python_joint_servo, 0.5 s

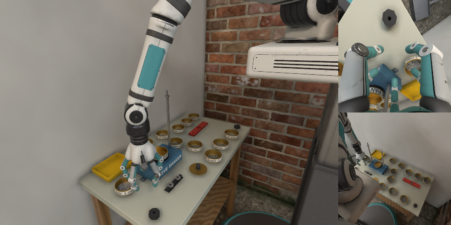R joints -46 71 86 -1 23 50, 432 387 81, 0 -1 -100, 100 -6 0, 89, tips 0 -53 147, 50 -16 146, 31 42 147, -31 42 147, -50 -16 146. Torso joints 890. Base. Camera 20 763 543, 56 -74 -37, -81 -59 -4
arm.servo_j([-0.806, 1.246, 1.506, -0.013, 0.396, 0.881])
arm.gripper.move(0.089)
arm.move_thumb(0.000, -0.053, 0.147)
arm.move_index(0.050, -0.016, 0.146)
arm.move_middle(0.031, 0.042, 0.147)
arm.move_ring(-0.031, 0.042, 0.147)
arm.move_little(-0.050, -0.016, 0.146)
torso.move(0.890)
base.move(0.000, 0.000, 0.000)

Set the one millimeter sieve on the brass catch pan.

arm.servo_j([-0.739, 1.417, 1.140, -0.003, 0.580, 0.748])
arm.move_thumb(0.000, -0.052, 0.147)
arm.move_index(0.050, -0.017, 0.146)
arm.move_middle(0.031, 0.043, 0.147)
arm.move_little(-0.049, -0.016, 0.147)
